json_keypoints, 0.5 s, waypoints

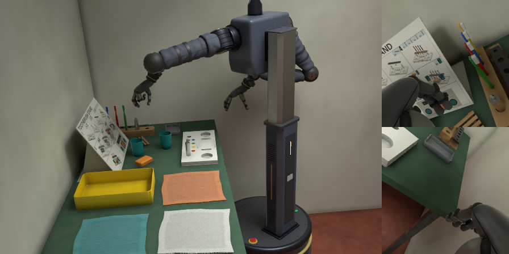R 249 -60 79, 0 0 -100, 71 70 0, 96, tips 15 -12 123, 21 106 124, 4 106 125, -13 107 122, -28 104 102. L 462 433 202, 0 0 -100, -41 -91 0, 40, tips 15 -19 125, 23 -74 125, 6 -74 125, -10 -41 66, -21 -39 59. Base. Camera -1300 1572 906, 71 -59 -38, -66 -75 -7
{"right": {"points": [248.7, -59.4, 198.6, 207.6, -100.4, 78.6, 289.9, -18.7, 78.6], "thumb": [15.0, -12.0, 123.1], "index": [21.1, 105.7, 124.2], "middle": [4.0, 106.3, 125.3], "ring": [-12.5, 106.7, 121.6], "little": [-28.1, 104.4, 102.2]}, "left": {"points": [461.9, 433.6, 322.0, 449.3, 405.5, 202.1, 474.1, 460.6, 201.8], "thumb": [14.9, -19.0, 124.7], "index": [23.3, -74.3, 125.5], "middle": [6.0, -74.4, 125.1], "ring": [-9.6, -40.6, 66.3], "little": [-20.9, -39.4, 59.3]}, "base": [0.0, 0.0, 0.000]}

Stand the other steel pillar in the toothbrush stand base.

{"right": {"points": [248.3, -59.2, 198.5, 207.3, -100.2, 78.5, 290.2, -19.1, 78.6]}, "left": {"points": [523.0, 433.6, 298.1, 516.4, 403.4, 178.2, 528.3, 463.1, 178.0], "thumb": [15.0, -19.1, 124.7], "middle": [6.1, -75.0, 125.3], "ring": [-9.6, -40.7, 66.5], "little": [-21.5, -39.4, 58.6]}}
